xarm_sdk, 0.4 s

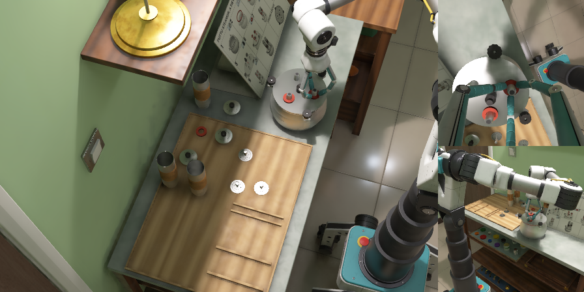R 380 -277 135, -7 3 -100, -54 84 6, 23, tips 0 -17 198, 17 9 199, -15 8 199. Base. Camera 292 788 1747, 17 -44 -88, -96 -29 -4
arm.set_servo_cartesian([379.6, -277.1, 134.6, 176.5, -2.3, -146.8])
arm.set_gripper_position(110)
arm.move_thumb(0.0, -16.7, 198.0)
arm.move_index(16.8, 8.6, 199.3)
arm.move_middle(-15.4, 8.2, 198.7)
base.move(0.0, 0.0, 0.0)

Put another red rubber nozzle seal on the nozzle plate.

arm.set_servo_cartesian([379.9, -277.0, 134.5, 176.5, -2.4, -146.8])
arm.set_gripper_position(204)
arm.move_thumb(0.0, -28.3, 199.9)
arm.move_index(23.3, 13.3, 199.5)
arm.move_middle(-23.1, 13.3, 199.7)
base.move(0.1, -0.1, 0.0)
